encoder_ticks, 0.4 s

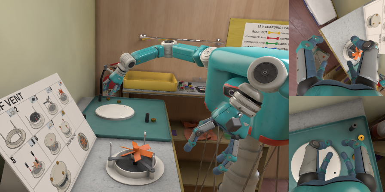R joints 49 89 -57 97 -115 59 19, 514 -565 98, 44 -27 -86, -89 -27 -37, 36, tips 0 -25 123, 24 0 123, 0 25 123, -25 0 123. L joints 49 80 -32 130 -100 79 61, 436 293 189, 42 -19 -89, 91 5 42, 90, tips 0 52 124, 51 0 123, 0 -51 123, -51 0 123. Torso joints 387. Base. Camera 727 672 454, -32 -90 -29, -95 31 6
2606,3064,1399,3155,736,2721,2259,36,0,-25,123,24,0,123,0,25,123,-25,0,123,2605,2954,1689,3523,907,2943,2741,90,0,52,124,51,0,123,0,-51,123,-51,0,123,387,0,0,2048

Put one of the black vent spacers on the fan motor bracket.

2573,3073,1395,3049,749,2649,2200,36,0,-25,124,24,0,123,0,24,123,-25,0,123,2604,2955,1689,3523,906,2942,2741,90,0,52,123,51,0,123,0,-51,123,-51,0,123,388,0,0,2048
